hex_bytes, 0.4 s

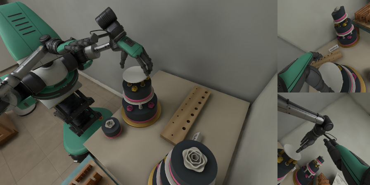R -234 292 479, 60 64 -48, 65 -74 -17, 29, tips 56 104 74, 27 143 96, 4 153 102, -18 145 97, -40 120 88. L -58 357 487, -1 100 0, -87 -1 49, 96, tips 15 18 120, 21 -111 121, 4 -111 122, -12 -112 119, -28 -107 100. Base. Camera 678, -8 71 70, 99 11 0

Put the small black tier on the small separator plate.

800800800800800800B3D800800800800800800800800800800800800800800800B045A19F680A80DA1E000800800800800800800800800800800800800800800800800800800
